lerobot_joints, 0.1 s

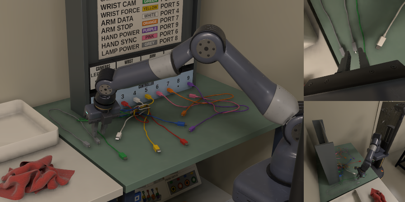R joints -39 58 54 -18 56 55, 600 362 53, 34 -5 -94, -13 -99 0, 23. Torso joints 437. Base. Camera -599 1120 795, 71 -58 -40, -63 -78 2
{"j1.pos": -38.8, "j2.pos": 57.5, "j3.pos": 53.7, "j4.pos": -17.8, "j5.pos": 55.8, "j6.pos": 54.7, "grip.pos": 21, "t1.pos": 436.5, "forward.pos": 0.0, "left.pos": 0.0, "turn_left.pos": 0.0}

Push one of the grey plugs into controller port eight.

{"j1.pos": -38.4, "j2.pos": 59.4, "j3.pos": 52.7, "j4.pos": -18.3, "j5.pos": 55.4, "j6.pos": 56.1, "grip.pos": 19, "t1.pos": 436.5, "forward.pos": 0.0, "left.pos": 0.0, "turn_left.pos": 0.0}
